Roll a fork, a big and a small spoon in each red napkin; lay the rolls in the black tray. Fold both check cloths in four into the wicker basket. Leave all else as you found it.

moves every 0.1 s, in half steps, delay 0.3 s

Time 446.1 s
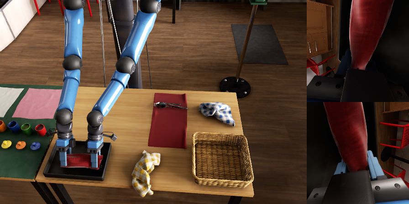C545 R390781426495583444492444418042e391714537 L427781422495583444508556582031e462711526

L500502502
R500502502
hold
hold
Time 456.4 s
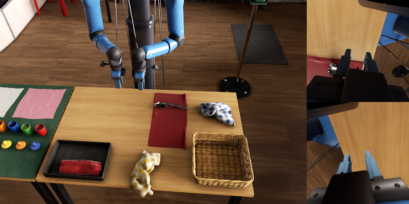C545 R448769552501600500487500401034e409724623 L481769548500600499513501599034e533724606

B498553505
B498551504
B498547504
R498500500 B498542504
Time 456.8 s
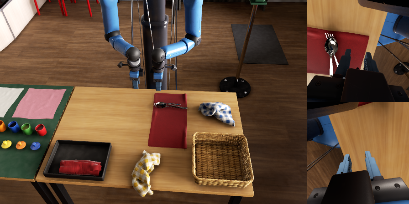C545 R477769550500600500489500401034e439724619 L510769546500600499511501599034e563724604

B498536504
B498530503
B499523502
B500516501
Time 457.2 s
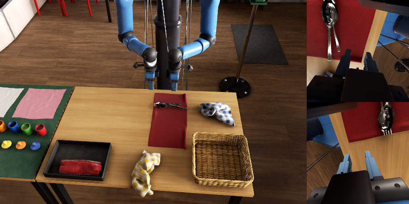C545 R495769548500600500490500401034e454724617 L529769544500600499510501599034e579724604

L496500499502500500500 B500508501
hold
hold
hold
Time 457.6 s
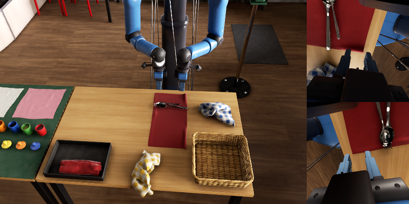C545 R505769547500600500490500400034e466724616 L539769544500600500510500600034e590724603

hold
hold
hold
R500504500 L500504500
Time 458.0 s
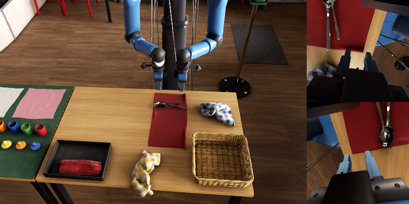C545 R504769548501600500490500400034e466724616 L538769544500600500510500600034e590724603

R498518500e500518500 L498518500e500518500
R498534500e500536500 L498534500e500536500
R500542500e500544500 L500542500e500542500
R502542500e500540500 L502542500e500540500
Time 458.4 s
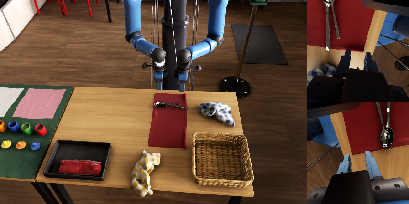C545 R505770547500600500490500400034e466724616 L538770544500600500510500600034e590724603

R502536500e500540500 L502536500e500540500
R500520500e500528500 L500522500e500528500
hold
hold
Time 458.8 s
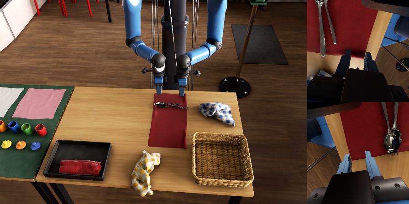C545 R505779547500600500490500400034e466732616 L538780544500600500510500600034e590732603

hold
hold
R500508502 L502506501
R500516502 L502514501
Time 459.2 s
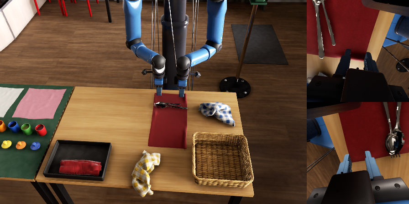C545 R505781547500600500490500400034e466736616 L538781544500600500510500600034e590736603

R499522502 L500518502
R499522502 L500520502
R500518502 L500516502
R500512500500500502500 L502510501
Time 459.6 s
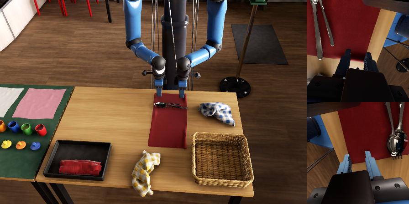C545 R505783548500600500490500400034e466736617 L538784544500600500510500600034e590736604

R500506500
L500502500
hold
hold
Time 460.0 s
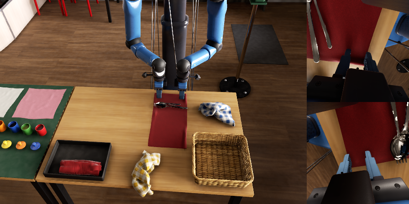C545 R505787548500600500490500400034e465735617 L539787544500600500510500600034e591736604

hold
R500502500 L500502500
L500504500
R500502500 L500506500
R500502500500500500493 L500506500500500500494
R500502498 L500508498
